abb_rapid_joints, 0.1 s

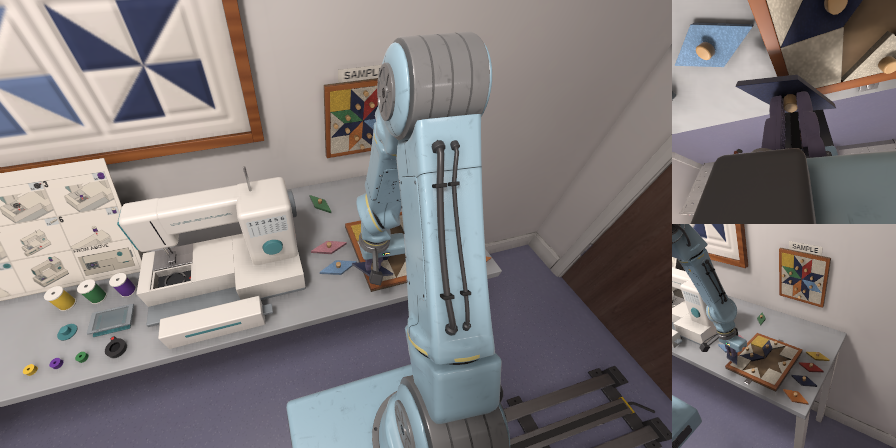R joints 5 33 -2 133 1 17 -11, 427 -40 67, 0 0 -100, -8 -100 0, 13. Torso joints 491. Camera 16 163 717, 65 -18 -74, -27 -96 0
MoveAbsJ [4.9,32.6,-1.7,133.0,0.7,16.6,-10.8], vmax, fine, tool0;
g_MoveTo 12.7;
Set_torso [490.8];

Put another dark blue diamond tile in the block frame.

MoveAbsJ [10.1,34.3,-5.1,128.1,4.2,20.6,-7.4], vmax, fine, tool0;
g_MoveTo 9.8;
